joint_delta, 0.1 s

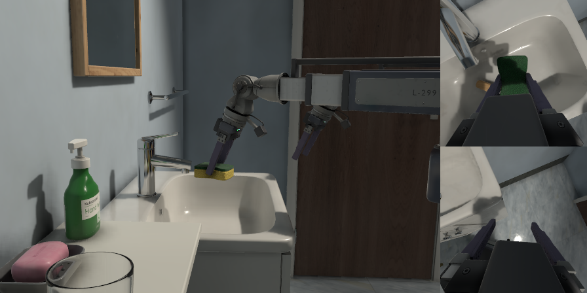R joints -16 39 39 0 -65 0, 607 -10 907, 40 11 -91, 27 -96 0, 80. L joints 14 68 52 -4 -68 11, 635 337 903, 34 16 -92, 41 -91 -1, 51. Torso joints 634. Camera -231 1111 1152, 73 -67 -16, -67 -74 1

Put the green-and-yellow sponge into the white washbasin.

L494510511520505458499
